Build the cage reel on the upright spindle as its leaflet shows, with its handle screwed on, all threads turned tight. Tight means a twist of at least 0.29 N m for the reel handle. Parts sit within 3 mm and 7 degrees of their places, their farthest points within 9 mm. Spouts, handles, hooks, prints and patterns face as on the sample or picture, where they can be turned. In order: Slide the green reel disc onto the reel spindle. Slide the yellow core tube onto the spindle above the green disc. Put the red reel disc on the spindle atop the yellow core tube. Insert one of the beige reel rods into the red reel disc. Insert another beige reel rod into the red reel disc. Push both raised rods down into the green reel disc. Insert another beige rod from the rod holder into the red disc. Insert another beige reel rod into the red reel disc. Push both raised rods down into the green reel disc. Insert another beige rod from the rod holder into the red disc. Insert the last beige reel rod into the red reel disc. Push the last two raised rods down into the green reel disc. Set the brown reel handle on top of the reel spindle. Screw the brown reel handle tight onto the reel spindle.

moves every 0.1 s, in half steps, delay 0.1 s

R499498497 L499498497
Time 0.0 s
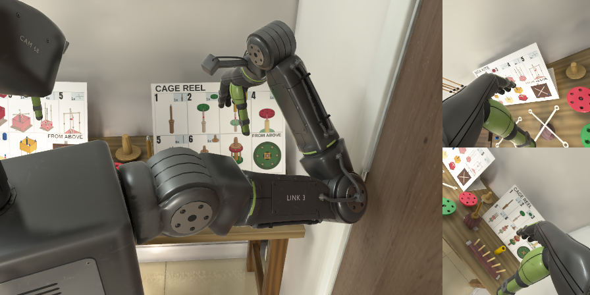C536 R512611428500600500462500593096t515488623i521606624m504606625r487607622l472604602e556623378 L391623457500600499538500407096t515512623i521394624m504394625r487393622l472396602e355597377

R499502497 L499502497
R498516496e500518500 L498516496e502518501
R498532496e502534501 L498532496e502536501
R499544497e500548500 L498546496e502548501
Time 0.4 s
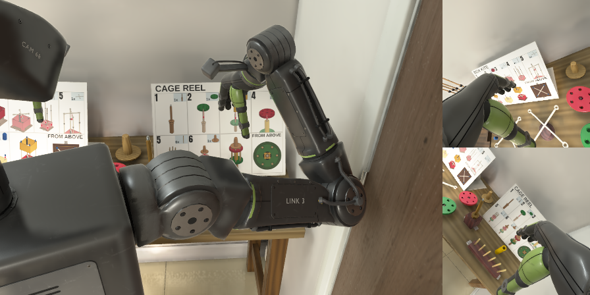C536 R511614428500600500462500593096t515488623i521606624m504606625r487607622l472604602e556624378 L391626457500600499538499407096t515512623i521394624m504394625r487393622l472396602e355599376

R499548497e497552498 L499548497e502548501
R499548497e498550496 L499548497e502546501
R498544499e499546497 L498544499e502544501
R497538498e500542500 L498538499e502542501
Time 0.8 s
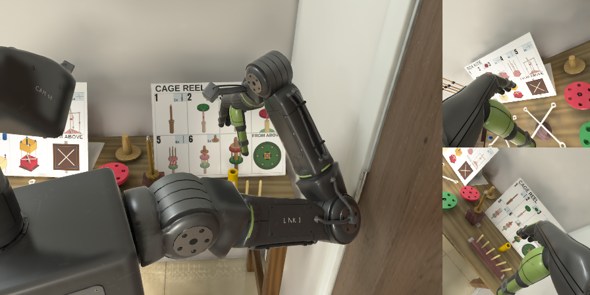C536 R512625428500600500463500593096t515488623i521606624m504606625r487607622l472604602e556636377 L392637457500600499538499407096t515512623i521394624m504394625r487393622l472396602e355610376

R498528496e502532504 L499528497e503536502
R499512497e504516505 L498514496e503522502
R499500497
hold
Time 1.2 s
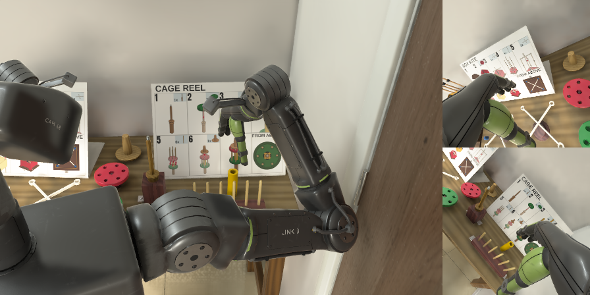C536 R512630428500600500463500593096t515488623i521606624m504606625r487607622l472604602e556642378 L391643457500600499538499407096t515512623i521394624m504394625r487393622l472396602e355617377

L499498497
hold
hold
B501501496
B504504486
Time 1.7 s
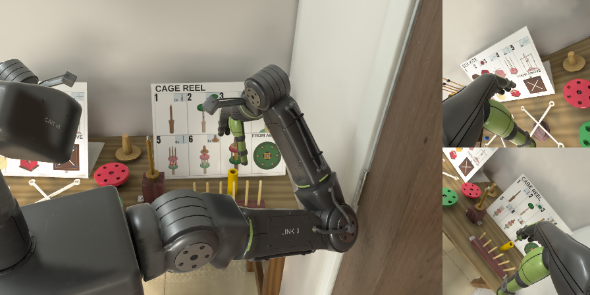C536 R511630428500600500462500593096t515488623i521606624m504606625r487607622l472604602e556642378 L391643457500600499538499407096t515512623i521394624m504394625r487393622l472396602e355617377

B508508474
B512512463
B516515453
B519517444
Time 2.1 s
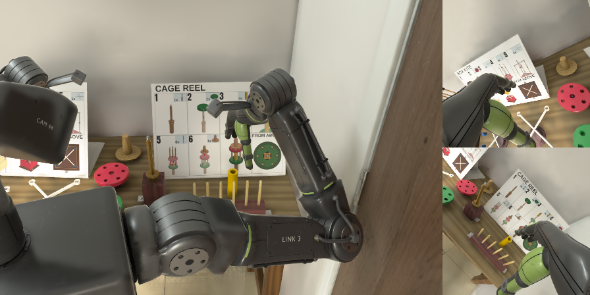C536 R516630425500600500469500595096t515488623i521606624m504606625r487607622l472604602e556642372 L398643462500600499531500405096t515512623i521394624m504394625r487393622l472396602e355617384

B521519437
B523521431
B524522427
B525522424
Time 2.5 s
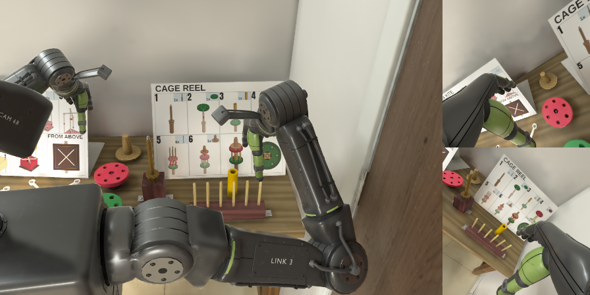C536 R523630415500600500488500599096t515488623i521606624m504606625r487607622l472604602e554642355 L415643474500600499512499401096t515512623i521394624m504394625r487393622l472396602e359617406

B525522423
B525522425
B524522428
B523520432
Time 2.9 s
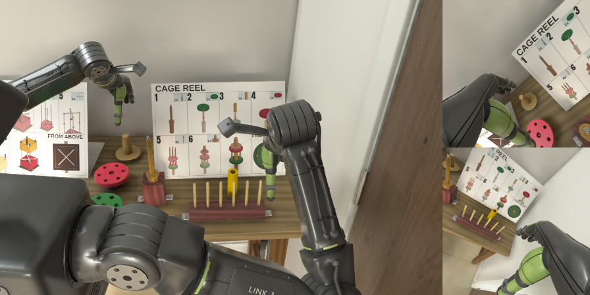C536 R531630401500600500511500599096t515488623i521606624m504606625r487607622l472604602e547642335 L439643483500600499489499401096t515512623i521394624m504394625r487393622l472396602e369617430

B520518438
B517516447
B514514456
B511511466
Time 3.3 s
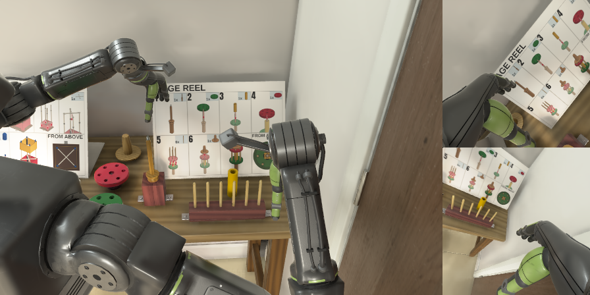C536 R535631388500600500530500595096t515488623i521606624m504606625r487607622l472604602e537642321 L461643487499600499470499405096t515512623i521394624m504394625r487393622l472396602e381617448

B507507477
B504503488
hold
hold
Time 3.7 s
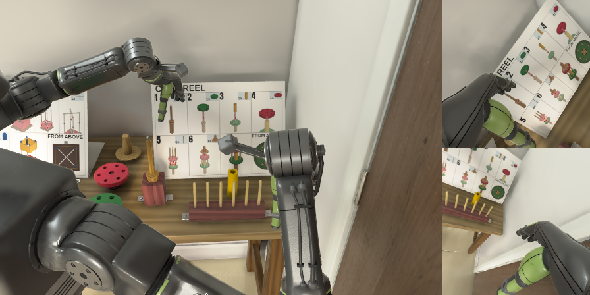C536 R535630383500600500537500593096t515488623i521606624m504606625r487607622l472604602e533642316 L469643487499600500463499407096t515512623i521394624m504394625r487393622l472396602e387617454

hold
hold
hold
hold
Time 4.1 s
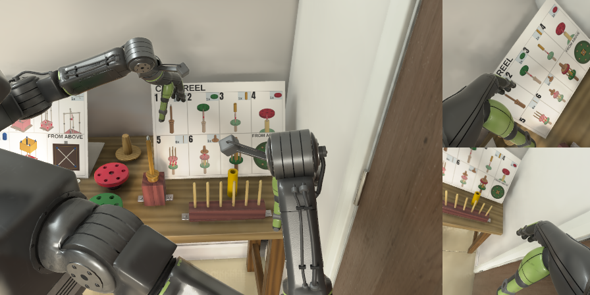C536 R536630383500600500537500593096t515488623i521606624m504606625r487607622l472604602e533642316 L469643487499600500463499407096t515512623i521394624m504394625r487393622l472396602e387617454

hold
hold
hold
Lt500504499i500495498m500498499
Lt498512494i500491495m500491495r500495497l500498498
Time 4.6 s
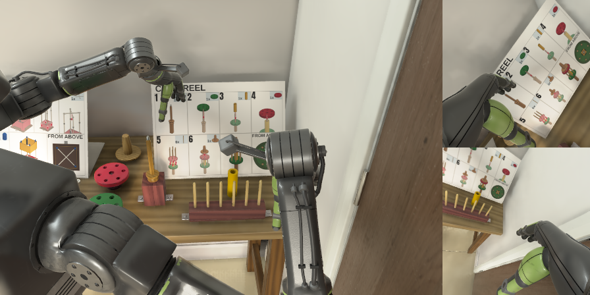C536 R536630383500600500537500593096t515488623i521606624m504606625r487607622l472604602e533642316 L469643487499600500463499407096t515512623i521394624m504394625r487393622l472396602e387617454

Lt501519489i500480487m500483489r500487492l499491494
Lt502519487i500480485m500482487r500483489l499487490
Lt500513489r500483487l497481483
Lt502507493i500493492m500491492
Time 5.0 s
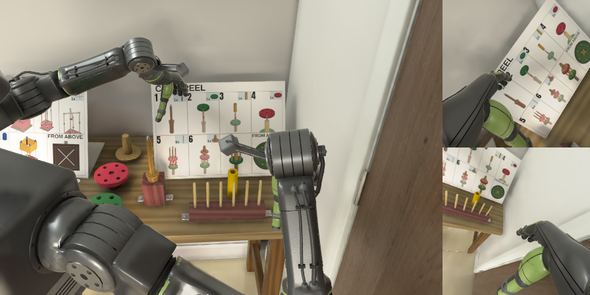C536 R535631383500600500537500593096t515488623i521606624m504606625r487607622l472604602e533642316 L469643487499600500463499407096t516532611i521375612m504376614r487379613l471386595e387617454

Lt499503497m500495496r500493494
Lt498501499i500499499l500497496
Lt499500499
Rr500498500 Lt500500499
Ri501500500m501500500r500475500l501490505
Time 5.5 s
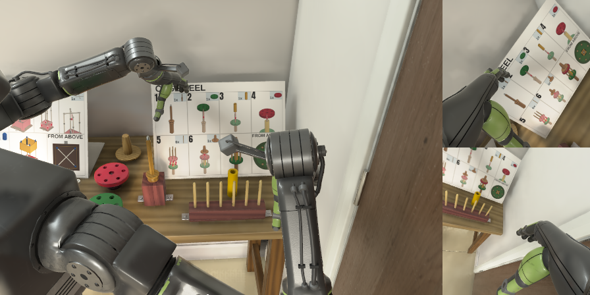C536 R535631383500600500537500593096t515488623i521606624m504606625r487607622l472604602e533642316 L469643487499600500463499407096t514536607i521370607m504370608r487370605l470376585e387617454

Ri502500500m502500500r501445484l504460505
Rr502440459l507438484
Ri502500500r503461446l506447457
Rr502487461l503475456
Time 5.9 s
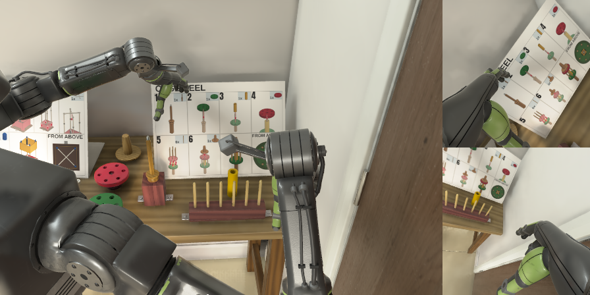C536 R535631383500600500537500593096t515488623i523605624m506606625r488553606l476564607e533642316 L469643487499600500463499407096t515536606i521370607m504370608r487370605l470376585e387617454

Rl500497472
Rr500500495l500501493
Rl501500498
R497498501r500500499l501500498
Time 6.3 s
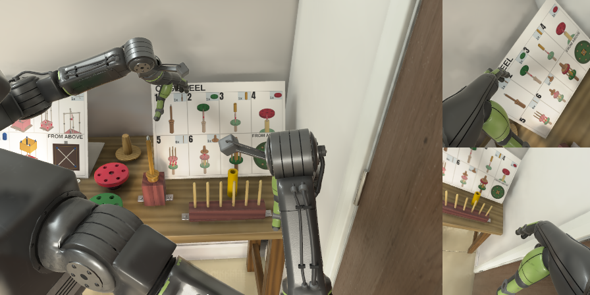C536 R535631383500600500537500593096t515488623i524605624m506606625r490540566l478539562e533642316 L469643487499600500463499407096t515536606i521370607m504370608r487370605l470376585e387617454

R497500505502496501500
R495502511501494503500
R493504517501492506500e502506511
R494506523501488506500e502510518
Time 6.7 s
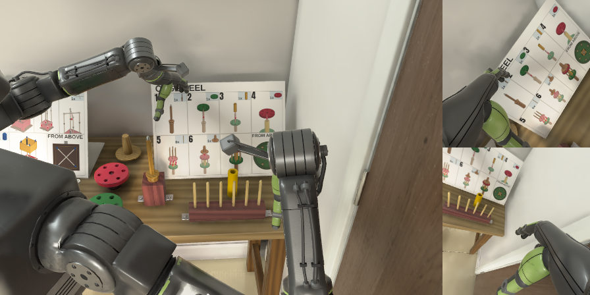C536 R535631385498600500535500594096t515488623i524605624m506606625r490540566l479539560e533642316 L469643487499600500463499407096t515536606i521370607m504370608r487370605l470376585e387617454

R493510529502486508500e501510520
R491512535503484509500e501510520
R489514541503482509500e501512523
R486514546505480511500e501512530
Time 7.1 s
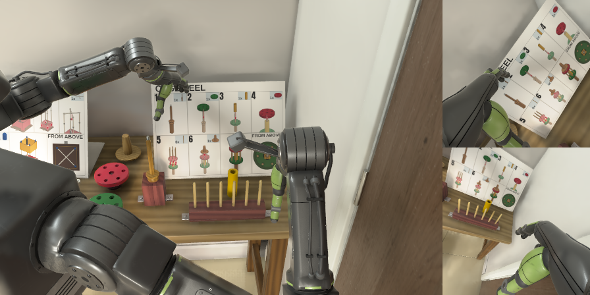C536 R534634392491600501523501597096t515488623i524605624m506606625r490540566l479539560e534644320 L469643487499600500463499407096t515536606i521370607m504370608r487370605l470376585e387617454

R484514552505478511500e502512533
R482518555505476511500e502510536
R478520560507474512500e501510537
R475520565507474512500
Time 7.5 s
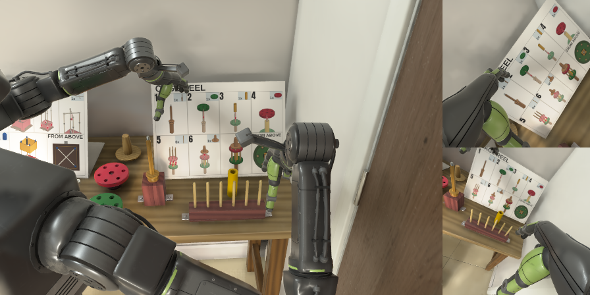C536 R530639404483598502506499600096t515488623i524605624m506606625r490540566l479539560e534645327 L469643487499600500463499407096t515536606i521370607m504370608r487370605l470376585e387617454

R471518567507474512500
R467520570507474512500e502502547
R465522573506476509500e503496546
R465522573505476506500e503494548
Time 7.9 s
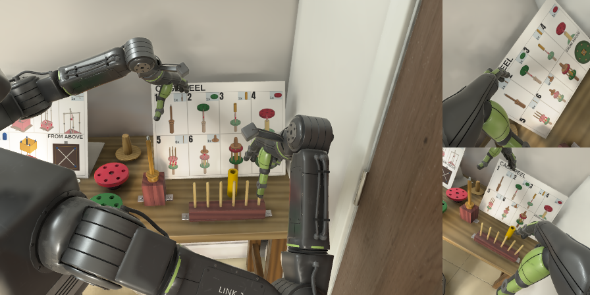C536 R524644420473596501486495599096t515488623i524605624m506606625r490540566l479539560e535646337 L469643487499600500463499407096t515536606i521370607m504370608r487370605l470376585e387617454

R463522572507476505500e502492550
R462524571505478503500e501490549
R464524567504480501500e502484547
R466526564506482499500e501480544
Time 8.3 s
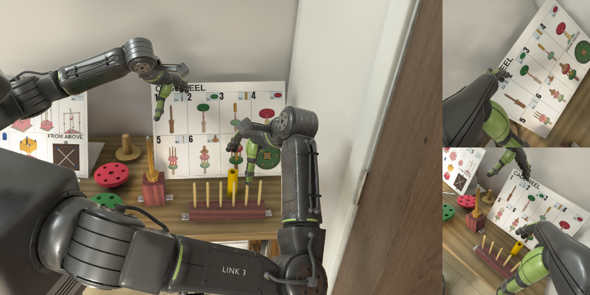C536 R516649436470595498468492594096t515488623i524605624m506606625r490540566l479539560e535644349 L469643487499600500463499407096t515536606i521370607m504370608r487370605l470376585e387617454

R468526561505484496500e500478546
R472526559503484495500e500474546
R478526553503486492500e500472543
R485524548504488491500e499472538
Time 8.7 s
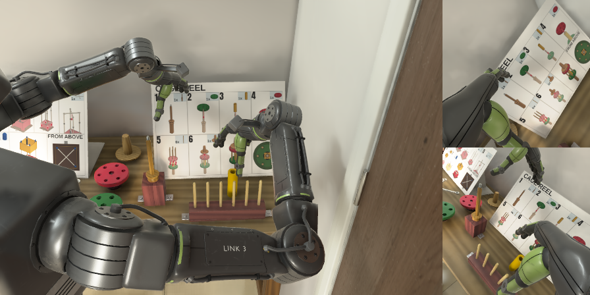C536 R510656449474596497456491589096t515488623i524605624m506606625r490540566l479539560e535639359 L469643487499600500463499407096t515536606i521370607m504370608r487370605l470376585e387617454

R490524544505490489500e498470535
R495524540503492488500e497470532
R501520534502494487500e497470529
R506518531503496485500e496474527
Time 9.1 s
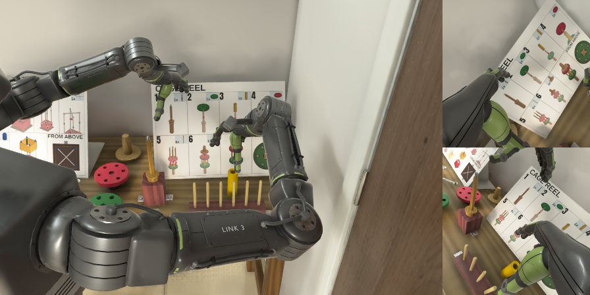C536 R509662459482598497448493585096t515488623i524605624m506606625r490540566l479539560e535632367 L469643487499600500463499407096t515536606i521370607m504370608r487370605l470376585e387617454

R510514528503496485500e496472524
R511512522502496487500e495476521
R514508519503498488500e498474518
R514506515503500488500e498480513
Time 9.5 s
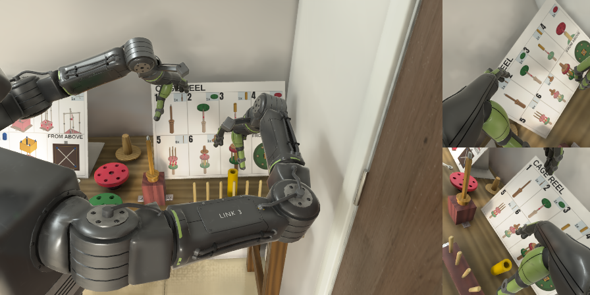C536 R512666465492600498445497584096t515488623i524605624m506606625r490540566l479539560e534626372 L469643487499600500463499407096t515536606i521370607m504370608r487370605l470376585e387617454

R514502512502500489500e498482511
R509502508502498494500e497488512
R505498506501498496500
R502498504501500496500
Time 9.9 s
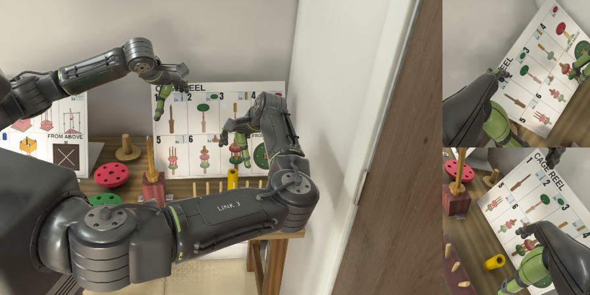C536 R515667468499600500445500583096t515488623i524605624m506606625r490540566l479539560e534622375 L469643487499600500463499407096t515536606i521370607m504370608r487370605l470376585e387617454

hold
hold
hold
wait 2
R495496497
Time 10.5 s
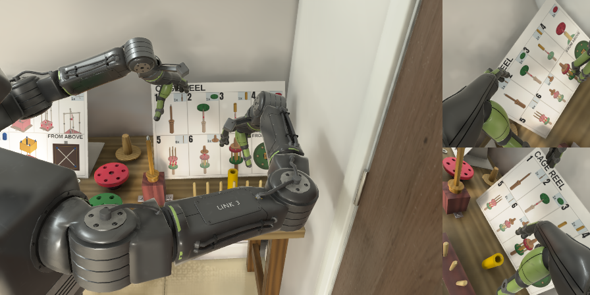C536 R516667468500600500445500583096t515488623i524605624m506606625r490540566l479539560e534622375 L469643487499600500463499407096t515536606i521370607m504370608r487370605l470376585e387617454

hold
R497496498
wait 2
R498506499t500511501i500485501m500488500 L488498492499502497500
R497518498 L478498483499506497500t500496504i500506505m500506505r500506505l502506507
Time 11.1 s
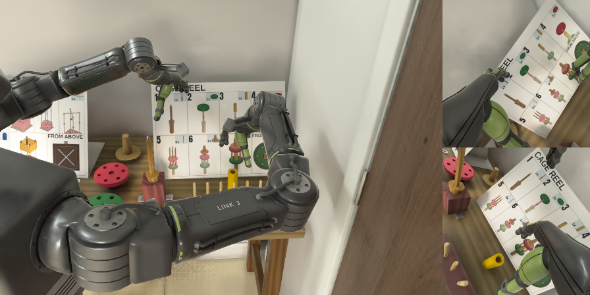C536 R515667468500600500445500583096t515488623i524605624m506606625r490540566l479539560e534621375 L469643487499600500463499407096t515536606i521370607m504370608r487370605l470376585e387617454

R497530498t500513501i500487500m500488500 L463498470496514495500t500488510i500512510m500512510r500512510l502510511
R497536498t500512500i500490500m500488500 L448498455496520492500i500512510m500512510r500512510l502506507
R497532498t500512500i500495500m500488500 L433498442495524489500t500490507i500506504m500505504r500505504l501505505
R496522499t500505500i500495500m500495500 L424500434493526488500t500497503r500504502
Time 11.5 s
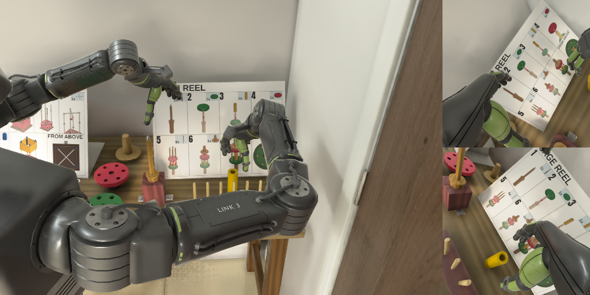C536 R515673468500600500445500583072t515502624i524588625m506591625r490540566l479539560e533624375 L462643481503600498454500411096t515527614i521380616m504380617r487379613l472384594e377621457

R498510499t500504500i500497500m500496500 L421500432491528489500t500498501i500506502m500503500r500502501e405528501
R498502499t500504500l500500499 L422500430490530490500t500506496i500502502m500503502
Rt501515499i499493500m500492499r500500498l500500498 L425504432488530489500t500501499
Rt500505500i500497500m500497500r499500500l500500499 L429510437488530489500t500496502i500498499m500499500
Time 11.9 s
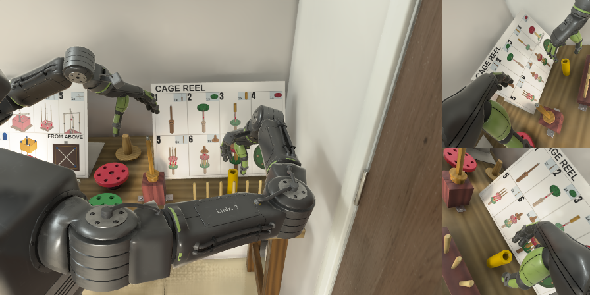C536 R515676468500600500445500583058t515510624i524583626m506584625r490540566l479539560e533626375 L446643465511599491437500422096t515524617i521385618m504383618r487383615l472386595e356628457

Rt500498500i500501500m501500500r500500501 L436522444490530490500t500481507i500507502m500504500
Rl500500501 L443534449488530492500t500499500i500501500m500500501
L452548457486530493500t500499500i500501500m500501500
Rm500501500 L460562466486530493500t500493502i500503502m500502501
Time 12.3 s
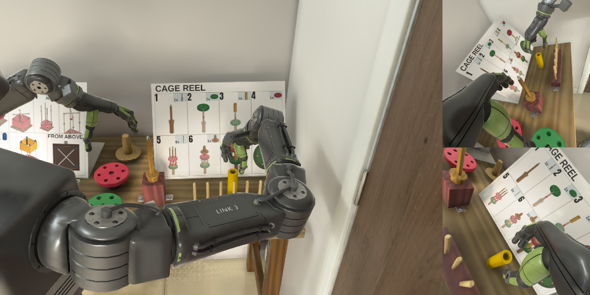C536 R515676468500600500445500583053t515513624i524581626m506581625r490540566l479539559e533626375 L433648452515597481421500438096t515514620i521388619m504385619r487383616l472386595e337635451

L469576474486528493500t500504499i500498500m500499500
L476584479486528493500
L480590484487528494500
L485588487489526495500
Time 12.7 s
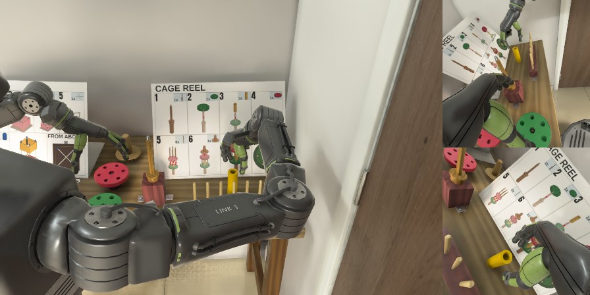C536 R515676468500600500445500583055t515512624i524582626m507582625r490540566l479539560e533626375 L425664446515593467410500457096t515519619i521386619m504384620r487383616l472386595e325643442

L488574489491522496500
L490558490492518497500
L493540493494512498500
L496522495498506499500
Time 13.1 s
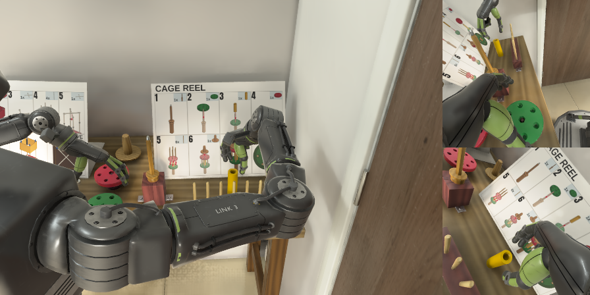C536 R515676468500600500445500583055t515512624i524582626m507582625r490540566l479539560e533626375 L422681443512590458404500474096t515522618i521385619m504383620r487383616l472386595e322650436

L498508496500504500500
hold
hold
hold
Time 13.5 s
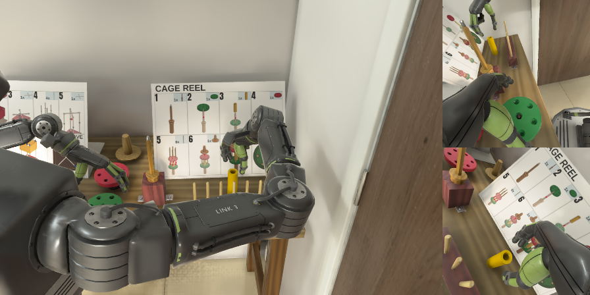C536 R515676468500600500445500583055t515512624i524582626m507582625r490540566l479539560e533626375 L422684443511589456403500477096t515522618i521385619m504383620r487383616l472386595e322651436

hold
hold
L499496497
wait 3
L499506502
L498518503
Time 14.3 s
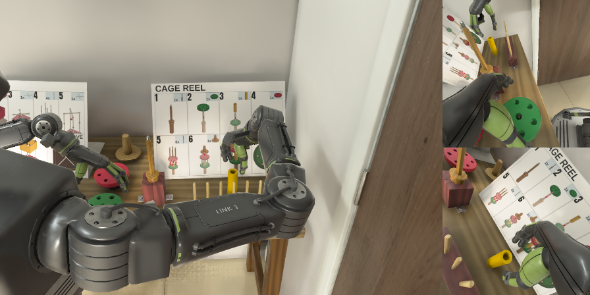C536 R515676468500600500445500583055t515512624i524582626m507582625r490540566l479539560e533626375 L422684442511589456403500477096t515522618i521385619m504383620r487383616l472386595e322651436

L499534504
L501546506t500495503i500507504m500507504r500506504l500506504
L501548503t500488506i500512506m500513505r500512506l500511508
L500544500t500486506i500513506m500513505r500512505
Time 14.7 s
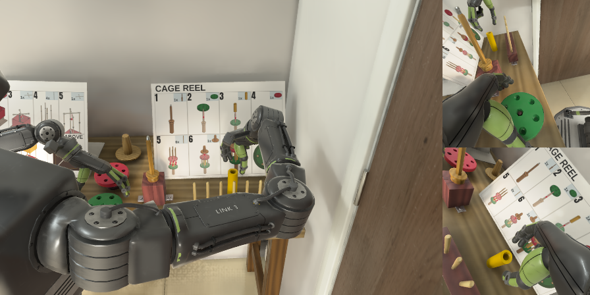C536 R515676468500600500445500583055t515512624i524582626m507582625r490540566l479539560e533626375 L422691444510589456403500477096t515522618i521386619m504385620r487384616l472388596e323653434

L500528500t500487504i500512503m500512502r500512503l500509506
L498514499t500496501i499500500m500497499r500503501l500502501
L498508499t499479504i499508502m500500499
Lt499460503i499517504m500505501
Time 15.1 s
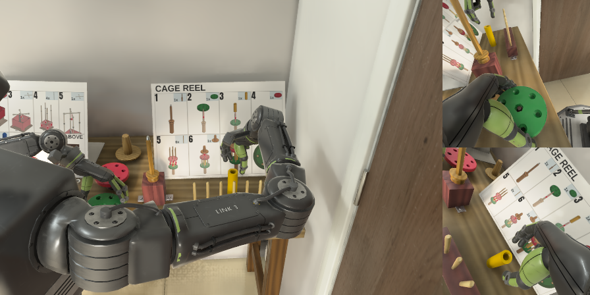C536 R515676468500600500445500583055t515512624i524582626m507582625r490540566l479539560e533626375 L422697444511589456403500477096t516512623i522396624m504397625r488398622l472399604e324656433

Lt500453500i499525504m500510501
Lt500455500i499527504m500510501
Lt500453500i498535506m501517502r500506500l500504503
L499494497
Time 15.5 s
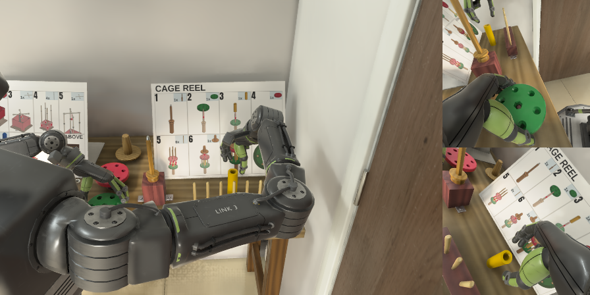C536 R515676468500600500445500583055t515512624i524582626m507582625r490540566l479539560e533626375 L422698444511589456403500477096t516505625i522392623m503395624r487396622l472397603e324656433

L498484499
L501462506
L505438513
R499496497 L509420526t503450500i497534505e513468531
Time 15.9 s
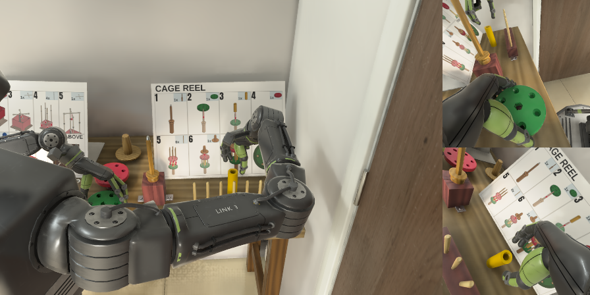C536 R515677468500600500445500583055t515512624i524582626m507582625r490540566l479539560e533626375 L422694445510589456403500477096t514508624i523393624m503396625r487402622l472403606e324655434

L511410537
L513406545
L514408543500502500500t505450500m502515500
L511420537
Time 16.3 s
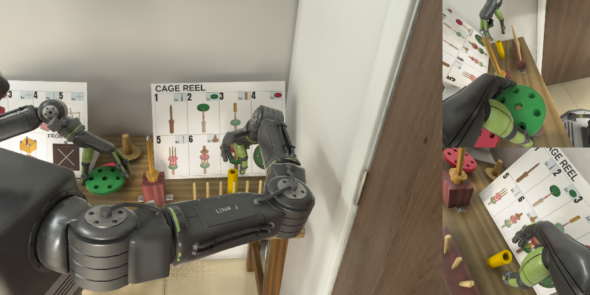C536 R515676468500600500445500583055t515512624i524582626m507582625r490540566l479539560e533626375 L425676453511589456403500477096t513508624i523393624m503396625r487402622l472403606e328648441

L510436528
L505456521
L502472511
L501486503i496535505
